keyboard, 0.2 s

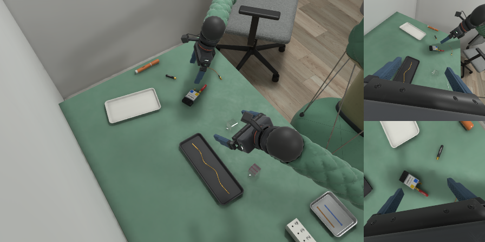R 13 970 858, -33 94 -11, -13 7 99, 110. L 118 815 494, -51 58 63, 75 -6 66, 110. Camera 1070, -4 84 53, 100 4 0

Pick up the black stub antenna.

R> a2 f6 s5 i2 e5 j3
